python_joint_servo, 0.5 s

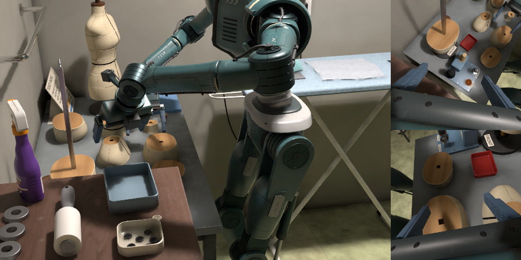R joints 25 55 -57 103 -87 48 -66, 366 -148 107, 2 69 -72, 100 -3 0, 110. L joints 93 73 -102 105 -66 54 -47, 465 265 302, 20 -54 -82, -94 -35 0, 110. Torso joints 482. Base. Camera 495 1497 872, -16 -89 -42, -98 19 -3
right.servo_j([0.443, 0.965, -1.003, 1.801, -1.515, 0.846, -1.153])
right.gripper.move(0.110)
left.servo_j([1.628, 1.268, -1.782, 1.833, -1.152, 0.947, -0.824])
left.gripper.move(0.110)
torso.move(0.482)
base.move(0.000, 0.000, 0.000)

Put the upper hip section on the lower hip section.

right.servo_j([0.270, 1.110, -0.951, 1.846, -1.317, 0.778, -1.419])
left.servo_j([1.627, 1.265, -1.782, 1.829, -1.150, 0.949, -0.827])
